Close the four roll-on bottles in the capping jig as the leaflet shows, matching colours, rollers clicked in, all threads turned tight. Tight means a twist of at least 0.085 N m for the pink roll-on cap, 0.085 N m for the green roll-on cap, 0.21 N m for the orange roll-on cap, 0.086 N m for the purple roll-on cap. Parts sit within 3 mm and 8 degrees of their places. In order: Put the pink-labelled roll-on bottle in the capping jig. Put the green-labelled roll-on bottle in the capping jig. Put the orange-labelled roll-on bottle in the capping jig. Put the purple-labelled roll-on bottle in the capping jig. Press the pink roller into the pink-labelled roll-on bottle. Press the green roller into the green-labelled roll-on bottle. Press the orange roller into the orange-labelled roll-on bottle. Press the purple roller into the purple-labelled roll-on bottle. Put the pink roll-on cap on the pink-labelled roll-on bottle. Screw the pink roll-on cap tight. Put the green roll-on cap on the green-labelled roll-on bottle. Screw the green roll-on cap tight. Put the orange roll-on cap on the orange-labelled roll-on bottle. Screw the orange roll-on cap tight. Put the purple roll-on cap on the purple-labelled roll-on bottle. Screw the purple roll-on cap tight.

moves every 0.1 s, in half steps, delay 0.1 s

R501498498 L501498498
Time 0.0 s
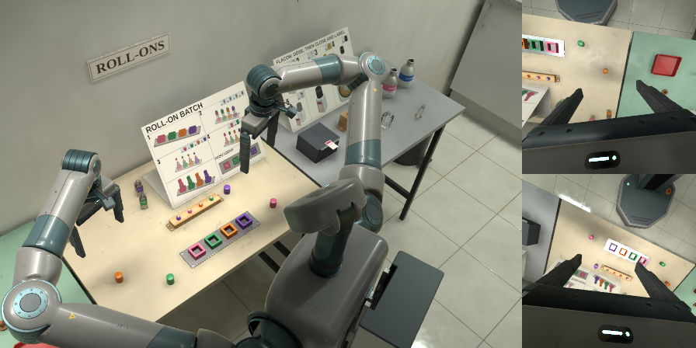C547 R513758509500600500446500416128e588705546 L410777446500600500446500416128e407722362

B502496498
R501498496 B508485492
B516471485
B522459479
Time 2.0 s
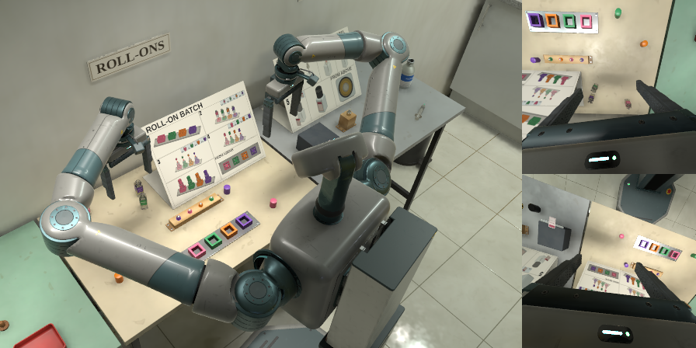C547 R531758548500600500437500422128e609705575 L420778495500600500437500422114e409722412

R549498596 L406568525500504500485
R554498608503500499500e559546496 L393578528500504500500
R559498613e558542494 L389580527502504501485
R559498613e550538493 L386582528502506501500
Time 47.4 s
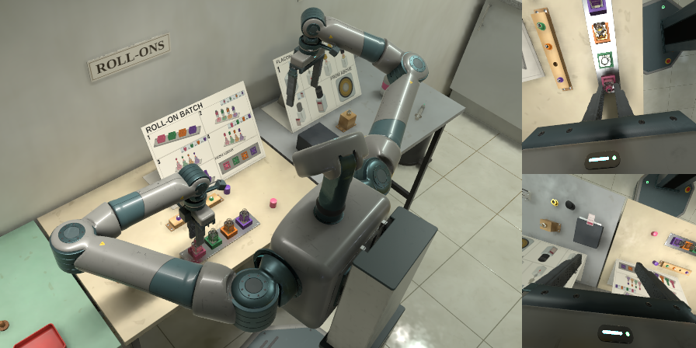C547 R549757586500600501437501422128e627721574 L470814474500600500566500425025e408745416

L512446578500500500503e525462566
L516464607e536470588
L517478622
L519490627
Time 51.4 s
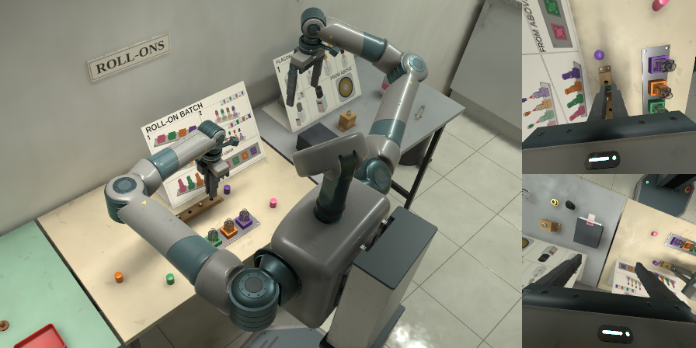C547 R549757586500600500437500422128e627721574 L477817524500600501566501425013e429746454

L514458373
L515470366
L515478371
L512486379
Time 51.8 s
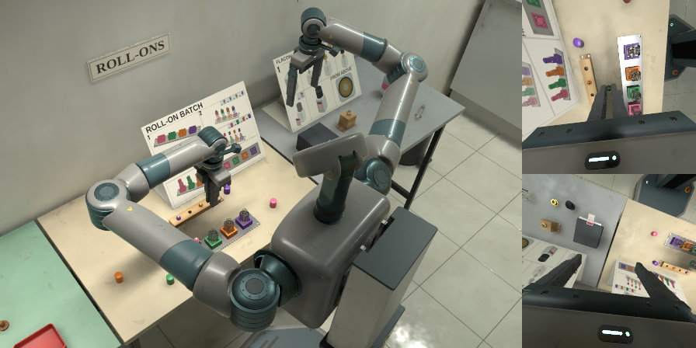C547 R549757585500600500437500422128e627721574 L479809505500600501566501425013e421741443

L511496398
L510506421
L508514449
L503518474
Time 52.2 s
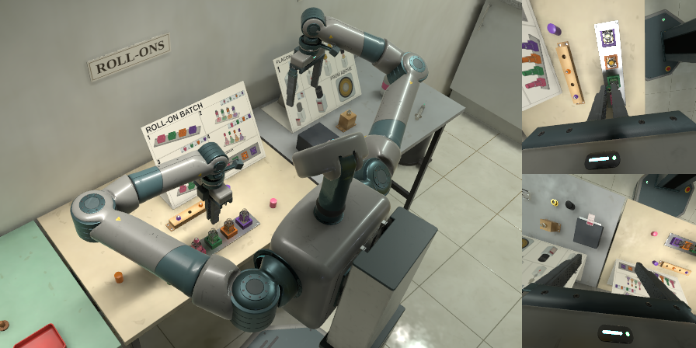C547 R549757585500600500437500422128e627721574 L481808488500600501566501425013e415740434

L501514489
L500508496
hold
hold
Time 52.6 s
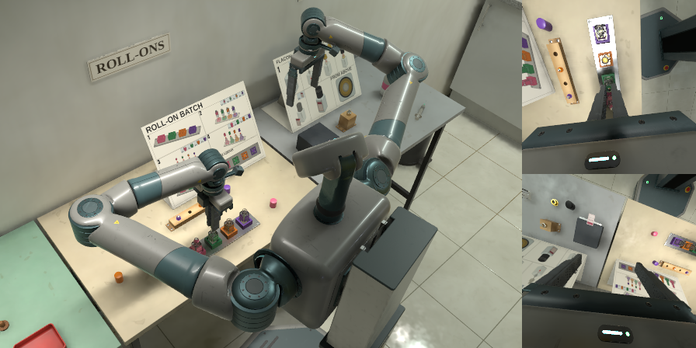C547 R549757586500600500437500422128e627721574 L481810485500600500566500425013e415742433

hold
hold
hold
L501504498
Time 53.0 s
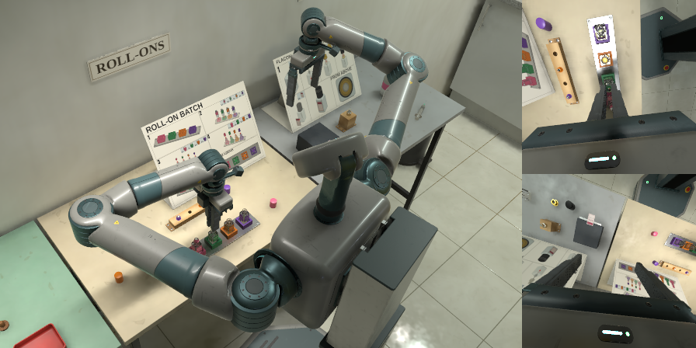C547 R549757586500600501437501422128e627721574 L481810485500600500566500425013e415742432

L501510498e503502504
L501516498
L501518498
L501520498
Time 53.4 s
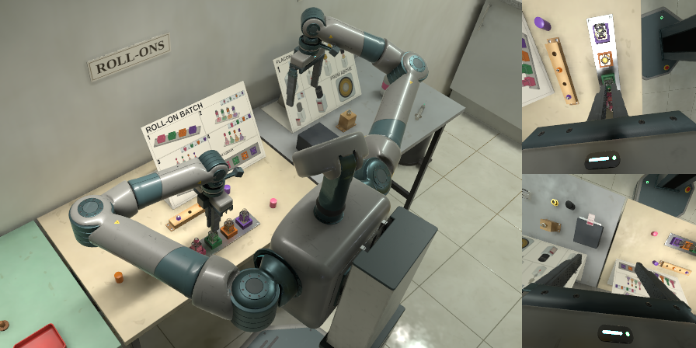C547 R549757586500600501437501422128e627721574 L481812485500600500566500425013e415742433

L501522498
L499522497
L499524497
L499526497
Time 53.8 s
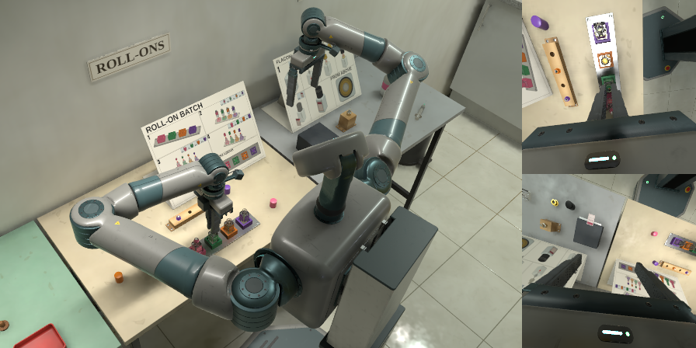C547 R549757585500600501437501422128e627720574 L482814485500600500566500425013e415744433

L499522497
L499512497
L499502497
L499492497
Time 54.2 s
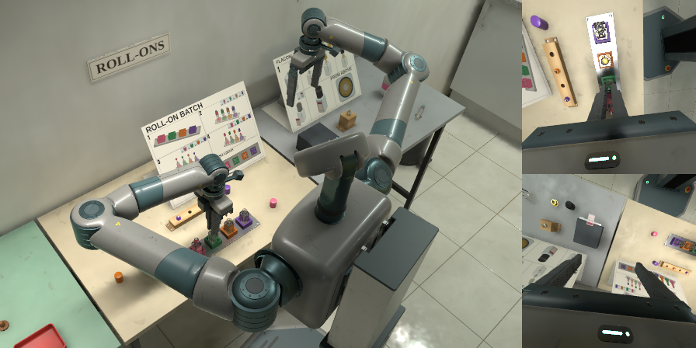C547 R550757585500600501437501422128e627721574 L482815485500600500566500425013e415745433

L499486497
L500484496
hold
L502492497
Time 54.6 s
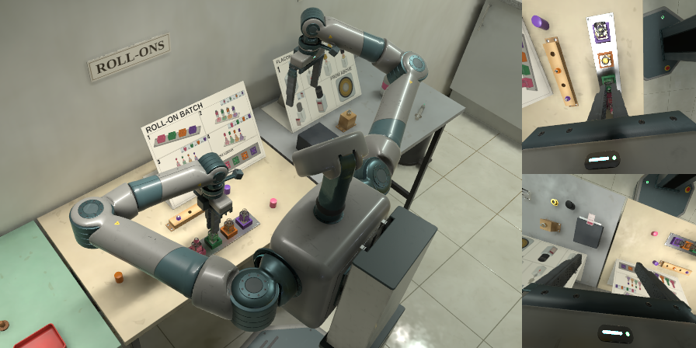C547 R549757586500600500437501422128e627721574 L481814485500600500566500425013e415744433

hold
hold
L501508498
L501514498
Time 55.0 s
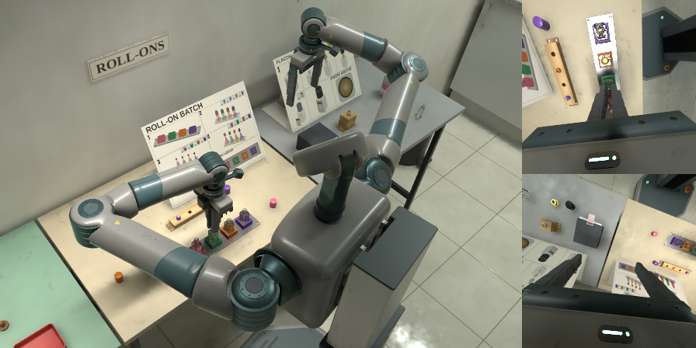C547 R549757586500600501437501422128e627721574 L482813485500600500566500425013e415743433

L502514497
L499508497500500500512
hold
hold
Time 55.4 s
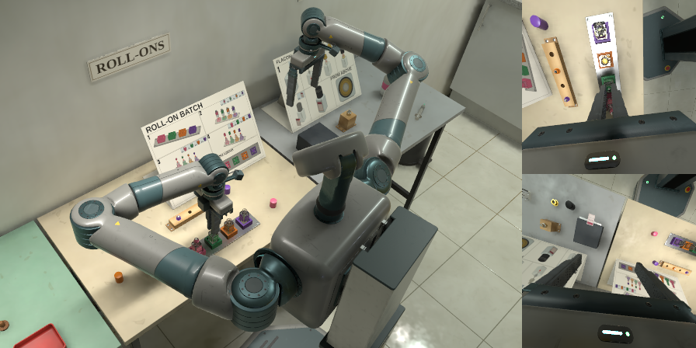C547 R549757586500600501437501422128e627721574 L482815485500600500566500425013e415745433

hold
hold
hold
L501494498
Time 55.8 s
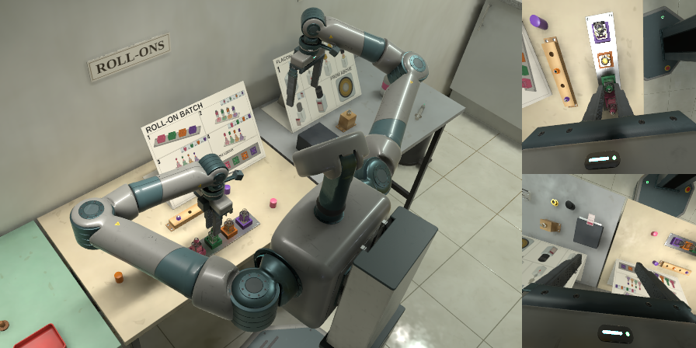C547 R549757586500600501437500422128e627721574 L481815485500600500566500425025e415745433

L501474498
L498452503
L489434528
L478430561500500500504
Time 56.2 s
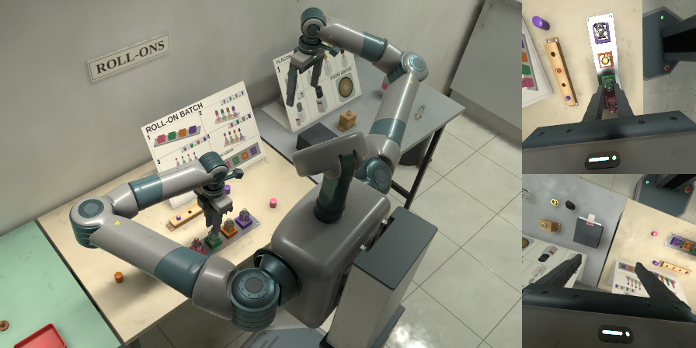C547 R549757586500600501437501422128e627721574 L481812485500600500566500425025e415743433

L467444589500500500500
L460466606
L457492614502500501503
L457514614502500501504
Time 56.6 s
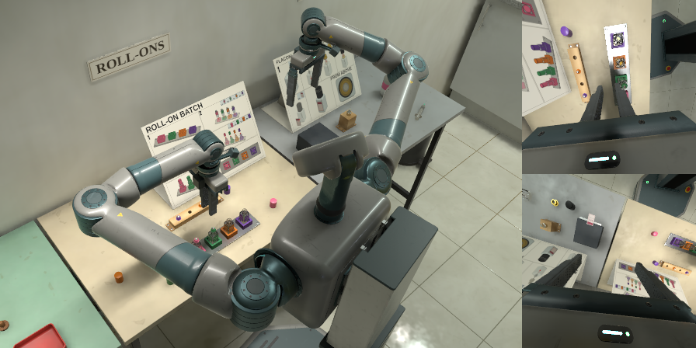C547 R549757586500600501437501422128e627721574 L477803498500600499566499425029e417737437

L461542602
L468568583
L476584555
L487584532
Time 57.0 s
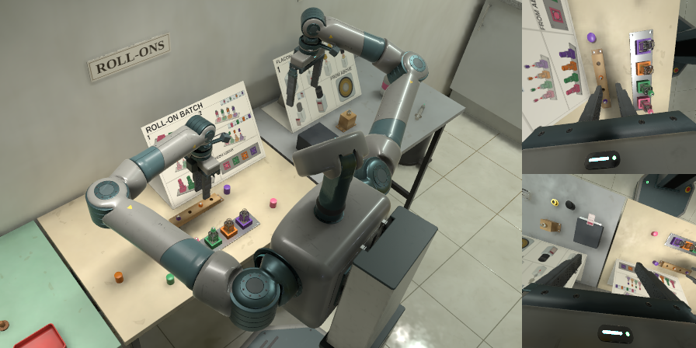C547 R549757586500600501437501422128e627721574 L470808516500600499566499425033e422741446

L493570512
L498552503
L501530498
hold
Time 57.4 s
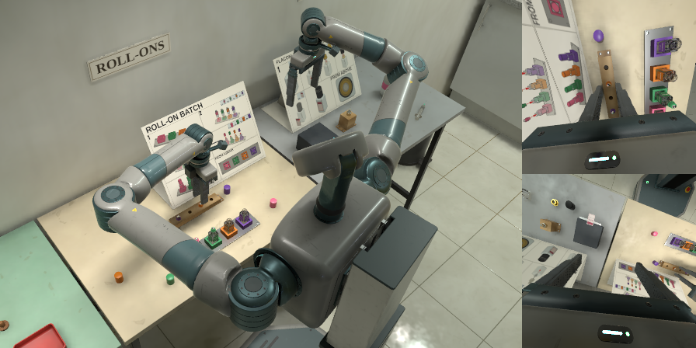C547 R549757586500600501437501422128e627721574 L468820520500600500566500425033e424748448

hold
hold
hold
L501512498
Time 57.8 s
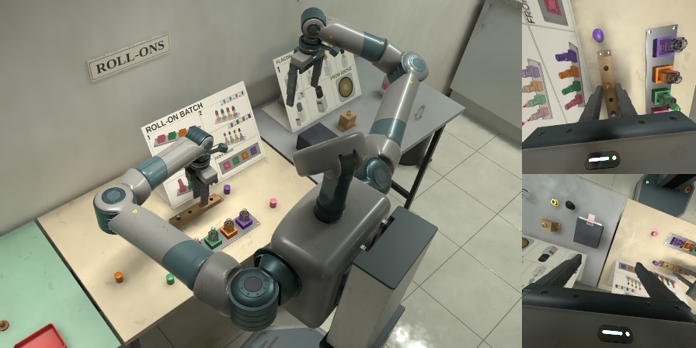C547 R549757586500600501437501422128e627721574 L469822520500600500566500425033e424749448

L501524498
L501532498
L501528498
L501518498
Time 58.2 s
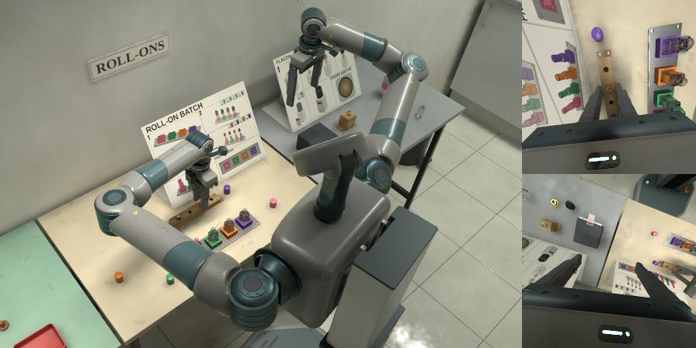C547 R549757586500600501437501422128e627721574 L469826520500600500566500425033e424751448

hold
hold
hold
L500500496500500500468
hold
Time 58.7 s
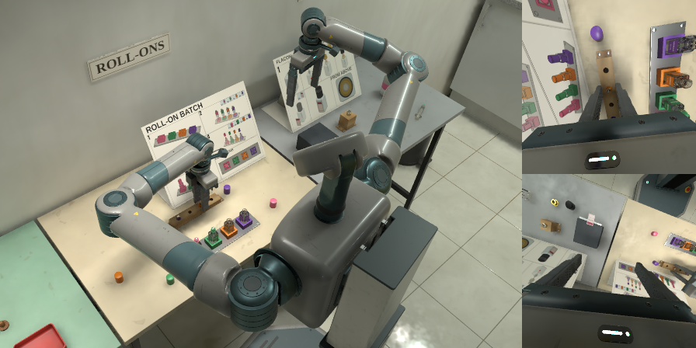C547 R549757586500600501437501422128e627721574 L469828520500600500566500425033e425753448

L499498497
hold
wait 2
L502472497e499480502
L507446492e497464501
